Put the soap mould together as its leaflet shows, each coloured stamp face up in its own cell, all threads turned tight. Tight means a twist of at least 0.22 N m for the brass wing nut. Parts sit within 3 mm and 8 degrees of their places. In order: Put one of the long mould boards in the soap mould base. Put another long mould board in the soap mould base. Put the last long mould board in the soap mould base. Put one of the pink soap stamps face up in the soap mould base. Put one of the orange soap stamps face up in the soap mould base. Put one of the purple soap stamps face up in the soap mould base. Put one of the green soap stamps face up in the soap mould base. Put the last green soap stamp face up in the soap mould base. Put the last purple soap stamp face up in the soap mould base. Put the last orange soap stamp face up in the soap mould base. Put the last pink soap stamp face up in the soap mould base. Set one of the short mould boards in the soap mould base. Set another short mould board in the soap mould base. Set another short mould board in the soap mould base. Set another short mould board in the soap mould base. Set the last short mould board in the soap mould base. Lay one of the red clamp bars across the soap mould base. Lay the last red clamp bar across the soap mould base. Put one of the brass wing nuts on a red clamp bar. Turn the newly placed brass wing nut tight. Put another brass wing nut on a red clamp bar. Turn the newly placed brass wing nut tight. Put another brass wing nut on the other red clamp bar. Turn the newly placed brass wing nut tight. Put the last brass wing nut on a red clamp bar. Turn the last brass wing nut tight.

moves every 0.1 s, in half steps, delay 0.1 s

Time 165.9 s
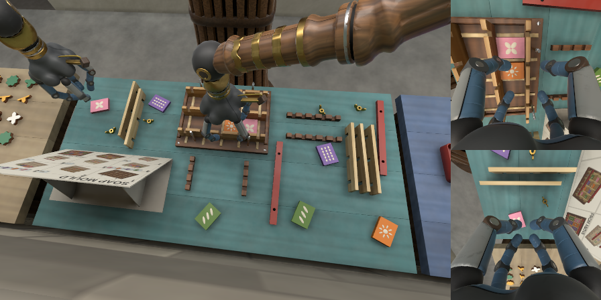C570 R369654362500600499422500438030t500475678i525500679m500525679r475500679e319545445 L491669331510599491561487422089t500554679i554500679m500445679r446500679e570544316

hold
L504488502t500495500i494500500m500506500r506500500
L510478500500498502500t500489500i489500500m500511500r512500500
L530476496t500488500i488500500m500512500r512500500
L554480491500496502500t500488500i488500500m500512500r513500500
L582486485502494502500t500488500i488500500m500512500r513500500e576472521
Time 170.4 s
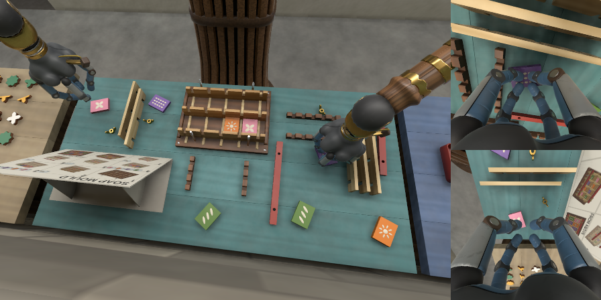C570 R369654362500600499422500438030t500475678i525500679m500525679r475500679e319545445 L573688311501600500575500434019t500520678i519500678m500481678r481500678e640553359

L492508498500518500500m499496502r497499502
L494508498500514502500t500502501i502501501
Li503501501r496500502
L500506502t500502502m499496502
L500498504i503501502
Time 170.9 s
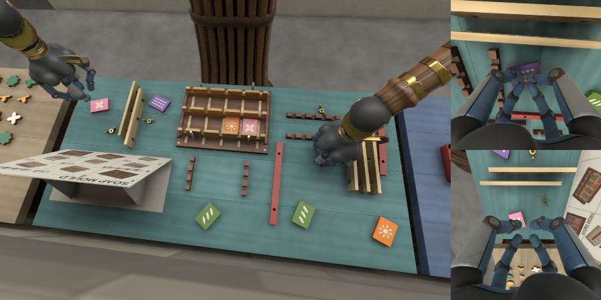C570 R369654362500600499422500438030t500475678i525500679m500525679r475500679e319545445 L572688310501600500566500424020t500520678i520500678m500480678r481500678e638552357

L500488504t500503502m499496502r495500502
L500482502i500499500r498500501
L500482502t500500499m501501499r501500499
L500488502t500499499m501502499r502500499
Lt500498499
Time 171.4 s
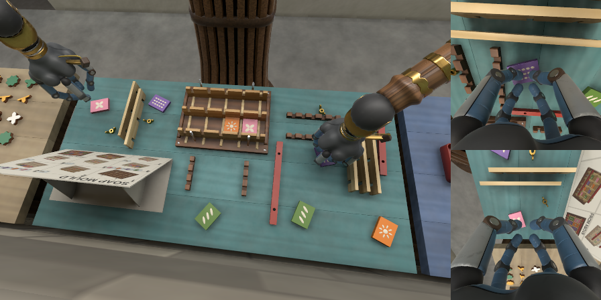C570 R369654362500600499422500438030t500475678i525500679m500525679r475500679e319545445 L571685311500600500566500424025t500522680i521500679m499477680r477500680e639550357

hold
Lm500501500r501500500
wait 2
L502496502500490500500t500506500i505500500m500495500r495500500
L502492502502480500500t500511500i511500500m500489500r489500500
L500490502502472500500t500516500i515500500m500484500r484500500
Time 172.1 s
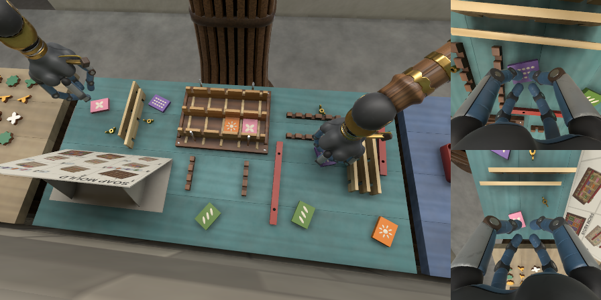C570 R369654362500600499422500438030t500475678i525500679m500525679r475500679e319545445 L572684311500600500570500428027t500523679i523500679m500477679r477500679e639550358

L500490502504464500500t500517500i518500500m500482500r482500500e500502500
L500488504504454500500t500518500i519500500m500481500r481500500
L500486502504444500500t500518500i519500500m500481500r481500500
L500488504506440498500t500515500i517500500m500483500r483500500
L502488504508438498500m500489500r489500500e500512502
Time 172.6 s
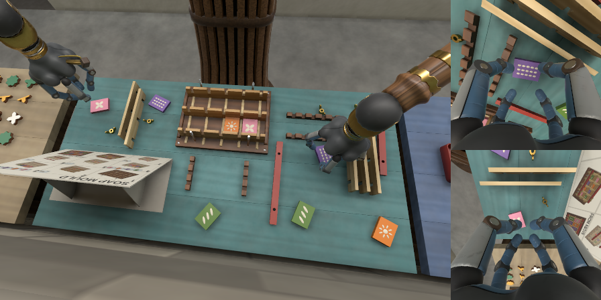C570 R369654362500600499422500438030t500475678i525500679m500525679r475500679e319545445 L571681311500600504594502465080t500551679i549500679m500451679r451500679e640551360

L502488504506438498500e502508504
L500488504506438496500e502510504
L500490506506438496500e500510502
L502490506508436496500e502514506
L502490506508436494500e500516504
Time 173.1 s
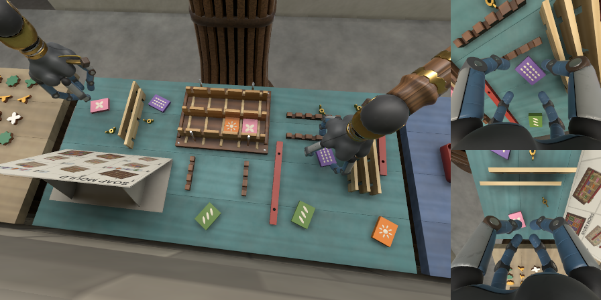C570 R369654362500600499422500438030t500475678i525500679m500525679r475500679e319545445 L571678312499599510597499525094t500557679i557500679m500443679r443500679e641554362

L502492508506438494500e500514504
L500494510506438492500e500510502
L500494510508438492500e498512500
L500496510508438492500e498512500
L502498512508438492500e500514504
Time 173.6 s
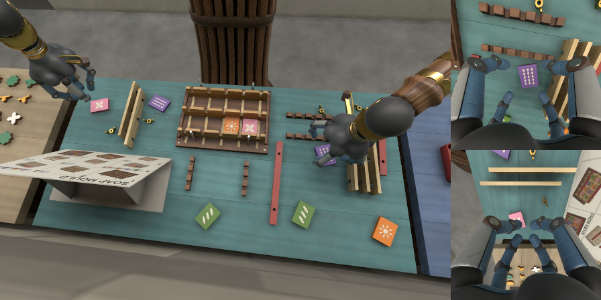C570 R369654362500600499422500438030t500475678i525500679m500525679r475500679e319545445 L572676314498599516564489576094t500557679i557500679m500443679r443500679e642557364

L502498512508438490500e500514504
L502498510508438490500e498510500
L502500510508440488500
L500502512508440488500
L500502512508438488500
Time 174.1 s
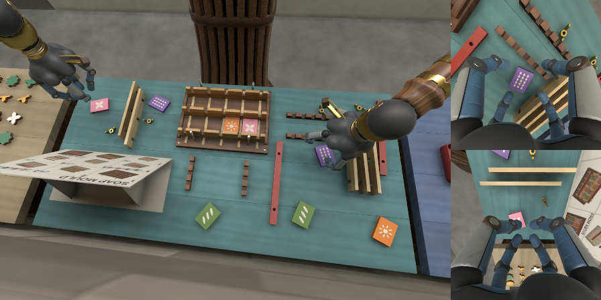C570 R369654362500600499422500438030t500475678i525500679m500525679r475500679e319545445 L572676317497598522508479597094t500557679i557500679m500443679r443500679e643560365

L502504512508438486500e498510500
L502506510508440486500e496508496
L500508510508440486500e494514496
L500508510508442484500e494514496
L502510508508444484500e494514496
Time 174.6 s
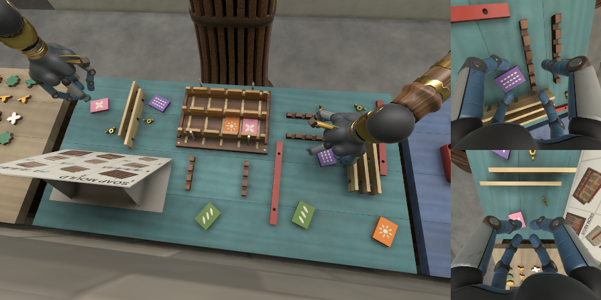C570 R369654362500600499422500438030t500475678i525500679m500525679r475500679e319545445 L572678320496596527448475582094t500557679i557500679m500443679r443500679e643563366

L502512504506452488500e494514496
L502510504506464490500
L500506502504476492500
L500504502502484496500
L500502502500492498500
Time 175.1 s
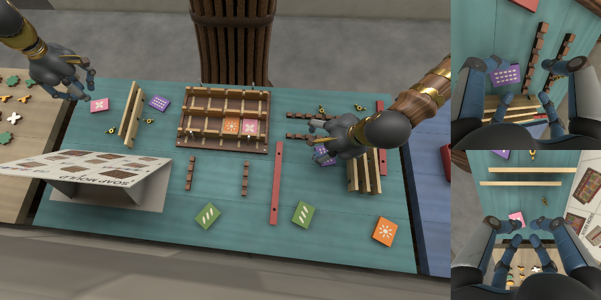C570 R369654362500600499422500438030t500475678i525500679m500525679r475500679e319545445 L572680320495595530420478556094t500557679i557500679m500443679r443500679e641566365

L500500502500498500500
hold
hold
L502508502
L502518502
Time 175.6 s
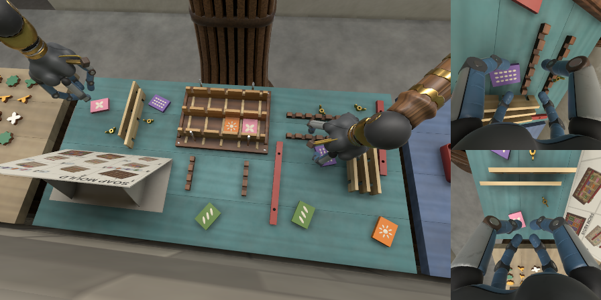C570 R369654362500600499422500438030t500475678i525500679m500525679r475500679e319545445 L572681320495595530419478554094t500557679i557500679m500443679r443500679e641567366

L500524502
L502528502
L502524502
L500516502
hold
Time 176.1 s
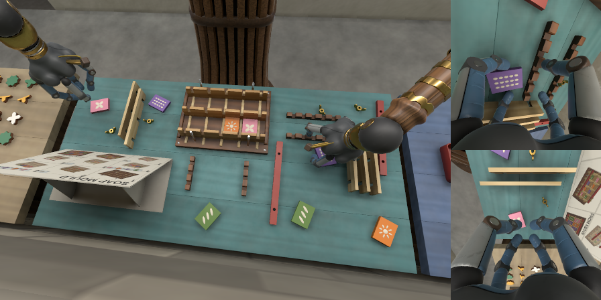C570 R369654362500600499422500438030t500475678i525500679m500525679r475500679e319545445 L572688321495595531419478554094t500557679i557500679m500443679r443500679e640571366

hold
hold
L502500502500498500500t500494500i495500500m500506500r506500500
Lt500488500i489500500m500511500r511500500
Lt500487500i488500500m500512500r512500500
Lt500488500i488500500m500512500r512500500
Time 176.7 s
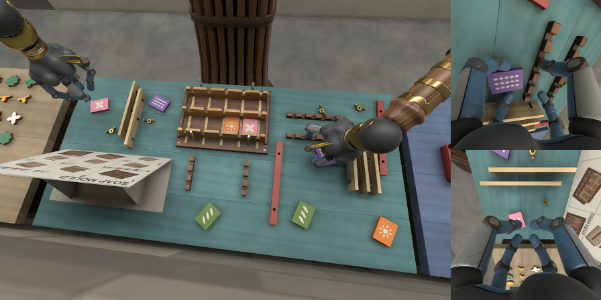C570 R369654362500600499422500438030t500475678i525500679m500525679r475500679e319545445 L572688321495595530418478553084t500551679i553500679m500448679r447500679e640572366

Lt500494500i501500500m501499500r505500500
Lt500497500r505500500
Lt500498499i494498498m502506498r503500499
L500496502t500497499i490499498m501510498r505500498
L500486502500502500500
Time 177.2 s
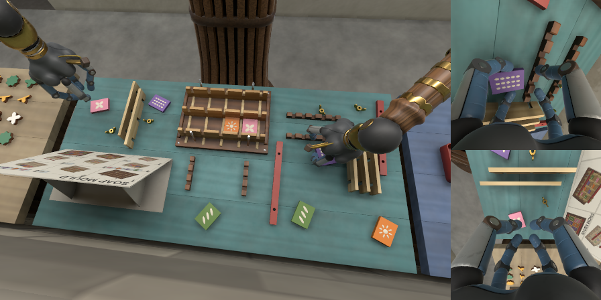C570 R369654362500600499422500438030t500475678i525500679m500525679r475500679e319545445 L572688321495595531418478553069t500540679i549501679m499451679r458500679e640572366

L500472502498508502500t500498499i492498498m502508498r503500499e502480494
L496458502496516506500m503507498e508468498
L492446504496526508500
L486436504494538508500
L474430504492546512500
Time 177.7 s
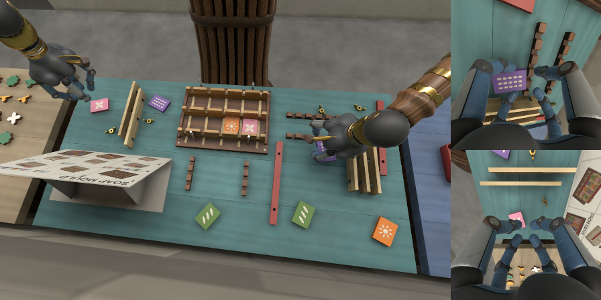C570 R369654362500600499422500438030t500475678i525500679m500525679r475500679e319545445 L571679321495596529427477564062t500537678i545504679m496455679r462500677e642565366

L462432507492552514500e498460484
L450440509492558512500
L442454511492562512500
L438464511492562512500
L436476511492560512500e473488462
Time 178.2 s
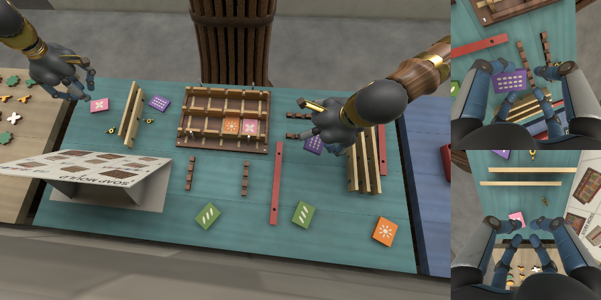C570 R369654362500600499422500438030t500475678i525500679m500525679r475500679e319545445 L560663322498597523472477593062t500537677i545504679m496455679r462500677e641556362

L436482511492560512500e469492460
L438488511492562510500e467492458
L438494511490562508500
L438496511492562508500
L440498511492562508500
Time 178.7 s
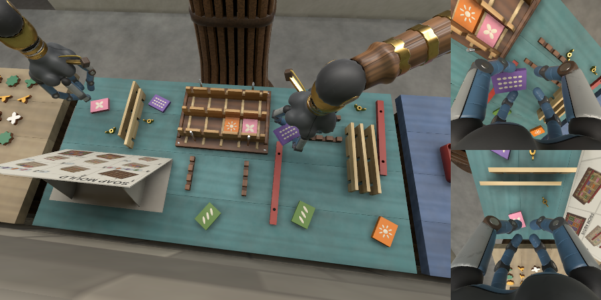C570 R369654362500600499422500438030t500475678i525500679m500525679r475500679e319545445 L542658324500599515533485593062t500537677i545504679m496456679r462500677e633553351

L440498511492562506500e455498457
L440498511494562506500e449490453
L442498511494562504500
L442498511494562504500
L440498511494562502500
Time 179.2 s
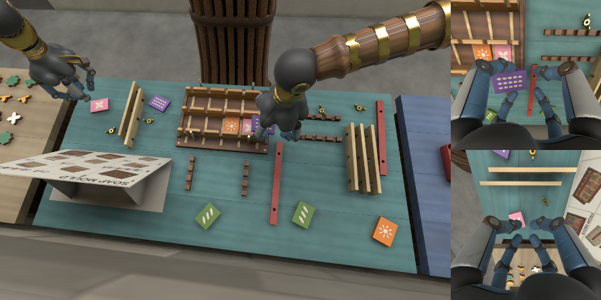C570 R369654362500600499422500438030t500475678i525500679m500525679r475500679e319545445 L525658327502600509581493558062t500537677i545504679m496456679r462500677e619552338

L440500511494562502500e433488455
L438498511494564502500
L436498511494564500500
L434500513494562498500
L432500511494562498500e415486461
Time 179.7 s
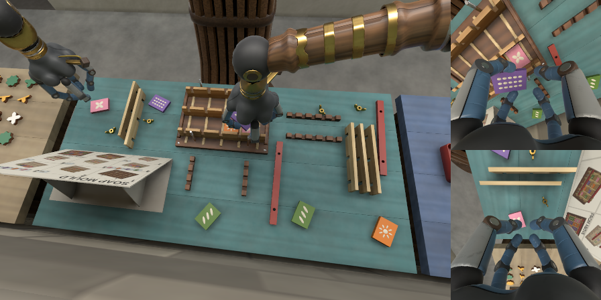C570 R369654362500600499422500438030t500475678i525500679m500525679r475500679e319545445 L507658329504600501600496499062t500537677i545504679m496456679r462500677e601549326

L430502513496562498500
L426504513496562496500
L422510513496560496500
L422516513498556496500e398504480
L434528511498546496500e410508485
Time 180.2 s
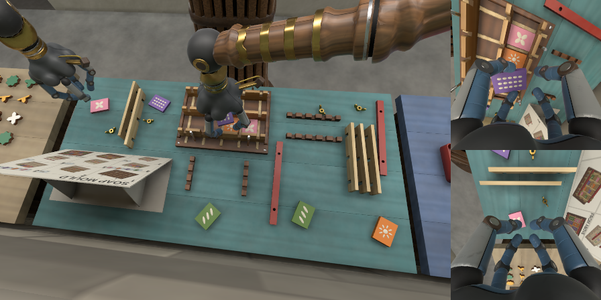C570 R369654362500600499422500438030t500475678i525500679m500525679r475500679e319545445 L486660332507600494581491443062t500537677i545504679m496456679r462500677e574547317

L452536509498536498500
L476534506498522498500
L496524504498508500500
L504514504
hold
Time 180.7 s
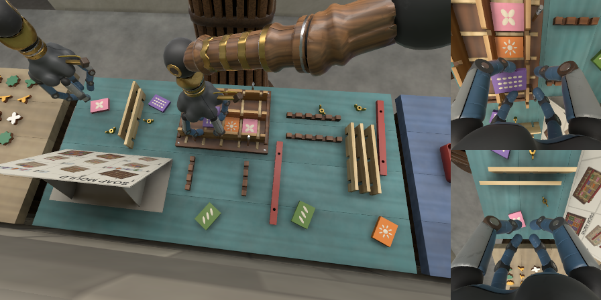C570 R369654362500600499422500438030t500475678i525500679m500525679r475500679e319545445 L474669333508599491561488422062t500537677i545504679m496456679r462500677e558551315

hold
hold
L500504500502500498500
L500510498506500494500
L502514500
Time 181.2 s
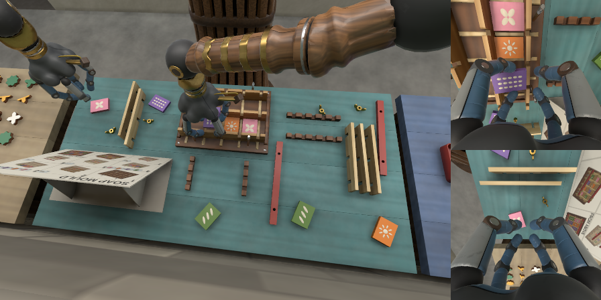C570 R369654362500600499422500438030t500475678i525500679m500525679r475500679e319545445 L474670333508599491561488422062t500537677i545504679m496456679r462500677e558552315

L502516502
L502522502
L502526502
L502530502e488518502
L502532502e488518502
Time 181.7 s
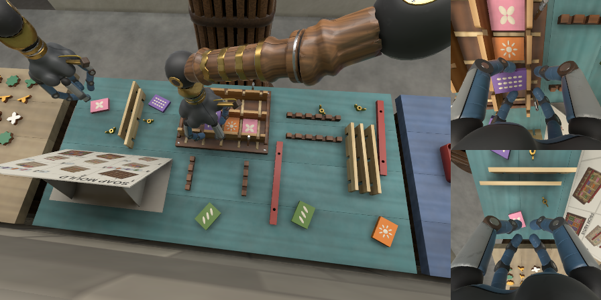C570 R369654362500600499422500438030t500475678i525500679m500525679r475500679e319545445 L474676333510599493561488422062t500537677i545504679m496456679r462500677e556556315

L502530502e494518502
L504524502
L502516500
L502510502
L502504502
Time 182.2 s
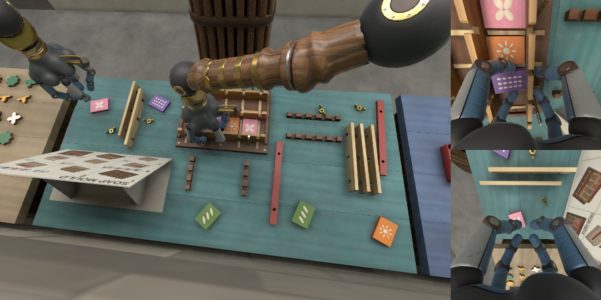C570 R369654362500600499422500438030t500475678i525500679m500525679r475500679e319545445 L474684333510599493561488422062t500537677i545503679m496456679r462500677e554561316

hold
hold
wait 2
L504500502
hold
hold
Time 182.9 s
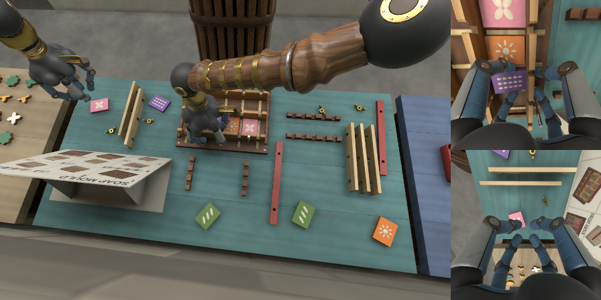C570 R369654362500600499422500438030t500475678i525500679m500525679r475500679e319545445 L475684333510599493561488422061t500537677i545504679m496456678r462500677e555561316

Rt500497500i504500500m500504500r497500500
Rt500491500i509500500m500509500r491500500 L502500502500498500500t500505500i498496499m504501499r495500500
Rt500486500i514500500m500514500r486500500 Lt500514501i506496500m504493500r487500501
R504498500t500483500i517500500m500517500r483500500 Lt500519501i511496500m504487500r482500501
R516498496500496500500t500483500i519500500m500519500r481500500 Li511497500m504487501r485500501
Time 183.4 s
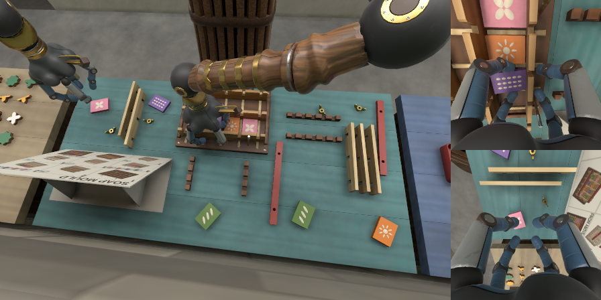C570 R369654362500600499422500438051t500464678i534500678m500535679r465500679e319545445 L475684333510599493562489422073t500546678i548502679m497453678r455500678e555561316

R532498490500492500500t500483500i519500500m500519500r481500500 Li510498500m503488501r491500501
R556498479500486502500t500487500i515500500m500515500r486500500 Li509500500m502491501
R578498469498480502500 L504498500m501492501
R595498461496472504500m500504500r496500500e510518396 L504486500498498500500i504500501
R609498456496464504500e520516374 L506468500498494500500i500500501m500495501
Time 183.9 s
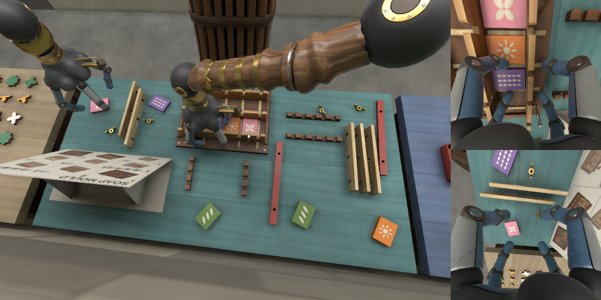C570 R383654355499600499431499428094t500443678i557500678m500557679r444500679e319548434 L475684333510599493562488422097t500557679i560499678m501440679r443500679e555561316

R619498454498456506500e530520360 L514446494500490502500i497500500m499501500
R621498452498452506500e542514353 L526428482500486502500m499504500
R621498452496450506500e556508353 L549424465500478504500
R621498452496446506500e570510357 L571432447498472504500
R623496452498442508500e580508361 L589452433500466504500m500502500
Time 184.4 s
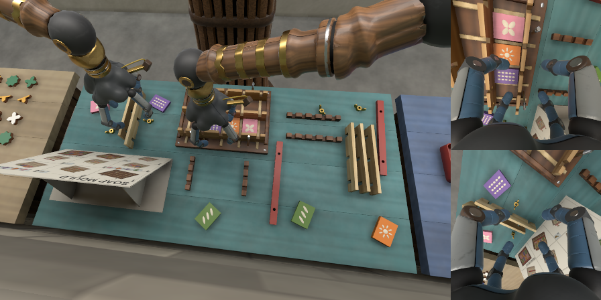C570 R415654341495600495469493405095t500443678i557500678m500557679r443500679e329552395 L483667326509599494573489433096t500557679i558499678m500441679r443500679e566551316

R621496452498442508500e592500367 L599472427500462506500
R619498450498440510500e600494375 L603488422500460506500
R617498448498438510500e610490384 L603496420500458504500
R611498440500438510500e616484396 L603498420500458504500
R603498430500440512500e617486410 L603498422500456504500
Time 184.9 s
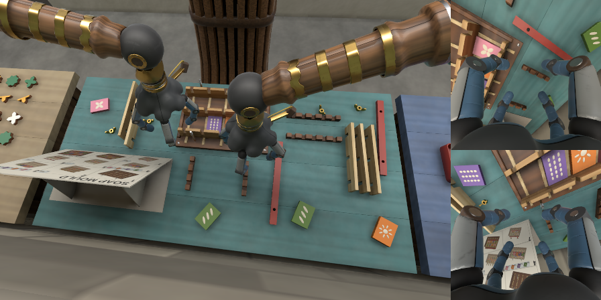C570 R448654326490599490528493404095t500443678i558500678m500557679r443500679e356551358 L510662305506600497593494465095t500557679i558499678m500443679r443500679e595544323

R589498415500440512500e607486428 L603498422498456504500
R571498401500440512500e599478443 L601500422498458504500
R546498387502440512500e585482457 L599510423500460504500
R524498380502442512500e570490469 L597522425500462504500
R504500376502446512500e554492477 L585542433500466502500e514516512
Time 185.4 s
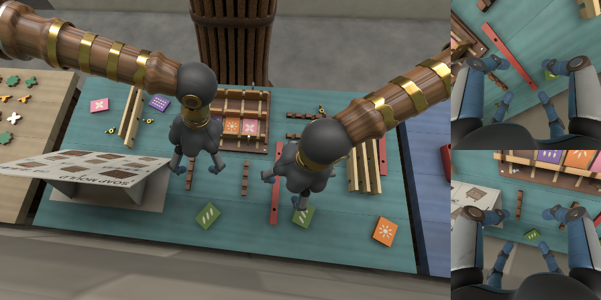C570 R468654298484598485577503436095t500443678i558500678m500557679r443500679e386545339 L539663282502600499600498505094t500557679i558499678m500443679r443500679e614545334

R488504374502448512500e550498481 L571560445500472502500e504554508
R480516376500450512500e546512487 L547568461500478500500e498568506
R480534384500454512500e552530485 L526570482498484500500e488558500
R481560404500460510500e556548487 L508552494498490500500
R483578426500466510500 L500532502
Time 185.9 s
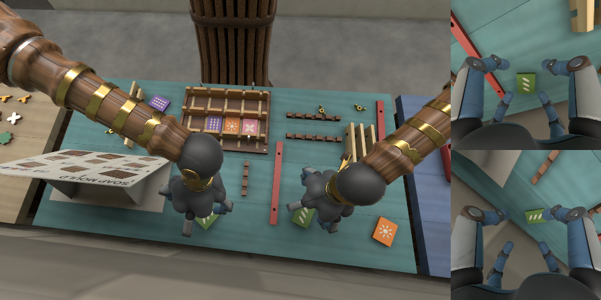C570 R467660264481596481597516480095t500443678i558500678m500557679r443500679e401547333 L554681271500600501596500528094t500557679i558499678m500443679r443500679e616557337

R485580456498474508500 L498514504
R490572480498482506500
R492554492498488504500
R492536500498492502500e516526502 L498496502
R494518504e510512500
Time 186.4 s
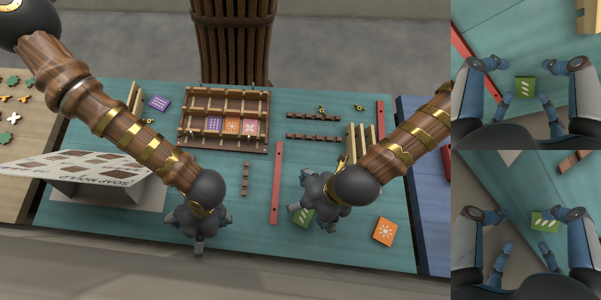C570 R465679255478595479598522500095t500443678i558500678m500557679r443500679e412561332 L554684271500600500596500528094t500557679i558499678m500443679r443500679e616560337

R496504502
hold
hold
hold
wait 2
R496498504 L496498504
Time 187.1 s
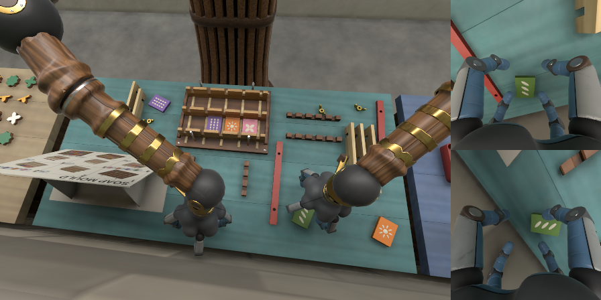C570 R465681255479595478598522501095t500443678i558500678m500557679r443500679e412561332 L554684271500600500596500528094t500557679i558499678m500443679r443500679e616560337

R494498504 L494496504
hold
hold
hold
R498506502
R498516502
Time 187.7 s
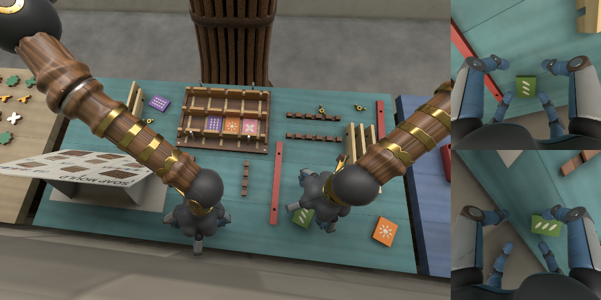C570 R464681255479595478598522501095t500443678i558500678m500557679r443500679e412561332 L553684271500600500596500528094t500557679i558499678m500443679r443500679e615560337

R498524502498500500500
R498528502
R500524502
R498514502
R498504504
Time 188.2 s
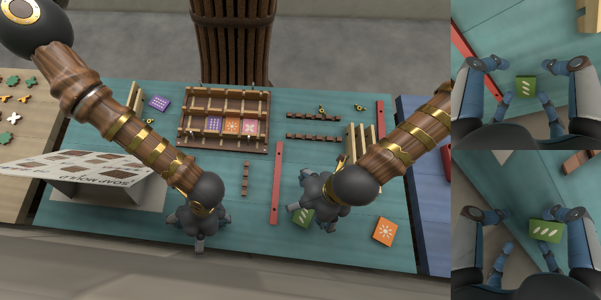C570 R464687255478595477597522501095t500443678i558500678m500557679r443500679e414566333 L553684271500600500596500528094t500557679i558499678m500443679r443500679e615560337

R498500504
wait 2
Rt500502500i498500500m500498500r503500499
Rt500508500i492500500m500492500r509500499
Rt500511500i489500500m500488500r512500500
Rt500511500i489500500m500489500r511500500
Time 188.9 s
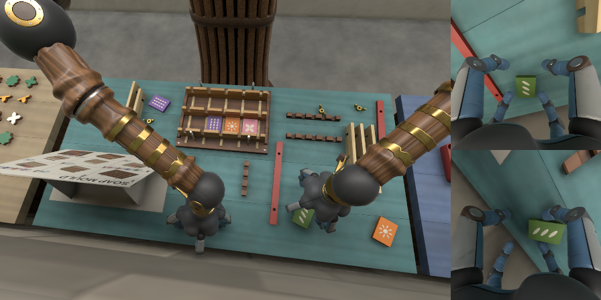C570 R464688255479595477598522501090t500445678i555500678m500555679r445500678e414567333 L553684271500600500596500528094t500557679i558499678m500443679r443500679e615560337

Rt500511500i489500500m500489500r511500500
Rt500499500i498500499m501498499r501500499
Rt500498499i497501498m502497498r500500499
R498494502
R498484504500498498500
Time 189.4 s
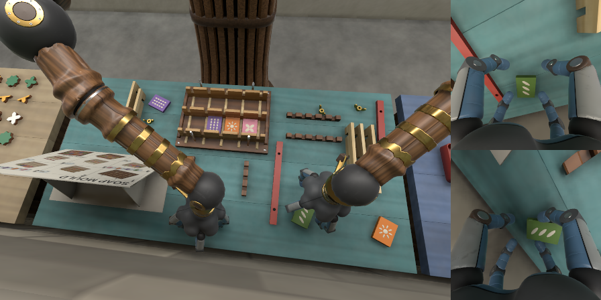C570 R464688255479595477597522501073t500454678i548498679m498547679r456500678e414567333 L553684271500600500596500528094t500557679i558499678m500443679r443500679e615560337

R498470504m502497499e496484496
R498452506502496498500e492470494
R498438514504492498500
R494424530506488498500
R493416550508484496500e446444505
